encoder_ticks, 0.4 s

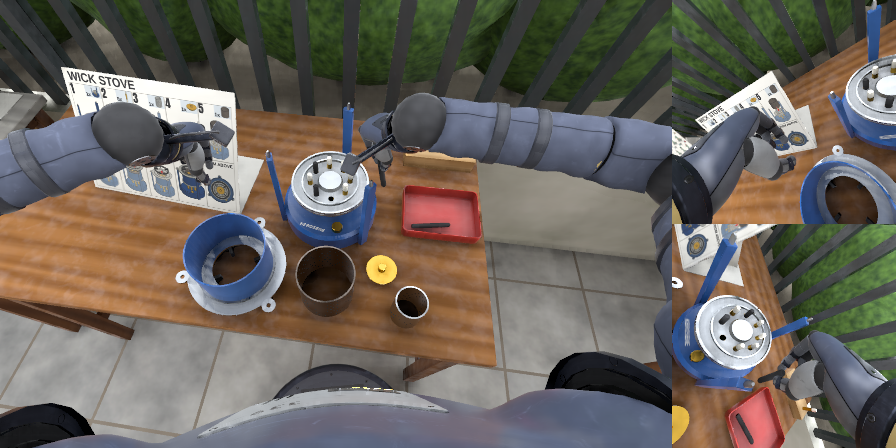R joints 69 41 -85 112 36 -72 48, 541 -131 234, 8 -22 -97, 91 40 -2, 1, tips 15 34 124, 16 56 126, 7 45 63, -10 42 56, -22 42 51. L joints 70 54 -83 118 41 -72 69, 528 199 255, -1 0 -100, -100 0 1, 12, tips 15 -28 124, 15 -66 125, 6 -44 74, -10 -40 66, -21 -39 60. Torso joints 782. Base. Head -5 60. Camera 117 -6 736, 50 -4 -87, -9 -100 0
2832,2520,1079,3322,2462,1229,2599,1,15,34,124,16,56,126,7,45,63,-10,42,56,-22,42,51,2841,2666,1104,3386,2516,1233,2839,12,15,-28,124,15,-66,125,6,-44,74,-10,-40,66,-21,-39,60,782,0,0,2048,1991,2731

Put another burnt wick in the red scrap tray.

2782,2597,1036,3308,2334,1246,2602,0,17,46,120,18,44,122,7,45,63,-10,42,56,-21,42,50,2841,2666,1104,3386,2516,1232,2839,12,15,-28,124,15,-65,125,6,-44,75,-10,-40,66,-21,-39,60,782,0,0,2048,1993,2729
